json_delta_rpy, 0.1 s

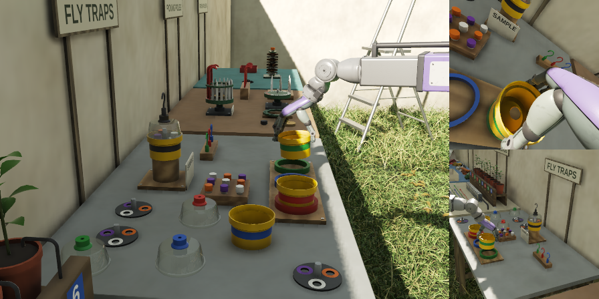R 669 -315 120, -10 4 -99, 94 -33 -10, 93, tips 15 -11 121, 22 105 118, 4 101 123, -13 99 120, -28 97 101. Base. Camera 833 1066 521, 3 -95 -30, -100 -4 0

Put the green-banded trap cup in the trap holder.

{"arm": {"position": {"x": -0.2, "y": -4.2, "z": -3.2}, "grip": 0.91}}
